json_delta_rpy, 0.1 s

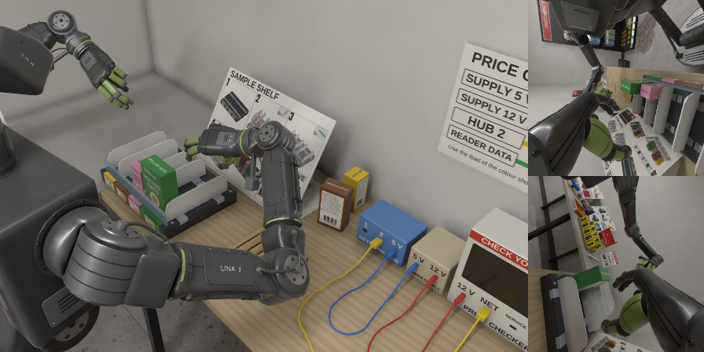R 472 18 210, 22 58 -79, -54 74 40, 64, tips 15 8 125, 24 86 126, 6 86 125, -10 40 66, -22 39 59. L 478 307 286, 54 -39 -75, 57 82 -1, 69, tips 15 -5 124, 24 -89 125, 6 -89 125, -10 -40 66, -22 -39 60. Base. Camera -190 -676 887, 63 49 -61, 62 -79 0

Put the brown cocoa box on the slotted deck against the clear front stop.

{"right": {"position": {"x": 5.4, "y": -8.6, "z": -1.0}, "rotation": {"roll": 0.3, "pitch": 2.1, "yaw": -3.4}}}
